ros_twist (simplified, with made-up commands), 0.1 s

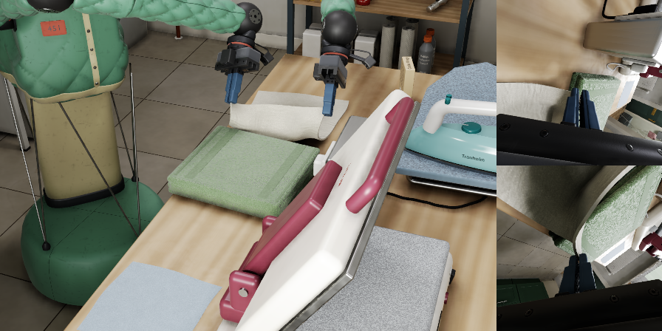R 636 294 113, 57 -44 -69, 81 44 39, 3. L 781 484 106, 55 -42 -72, 49 -53 69, 4. Camera 2087 -274 957, -77 32 -56, 40 92 -2

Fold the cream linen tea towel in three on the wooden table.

right_twist: {linear: {x: 0.000, y: 0.000, z: 0.000}, angular: {x: 0.00, y: 0.00, z: 0.00}}
right_gripper: {position: 0.005}
left_twist: {linear: {x: 0.002, y: -0.006, z: -0.001}, angular: {x: 0.00, y: 0.00, z: 0.00}}
left_gripper: {position: 0.006}
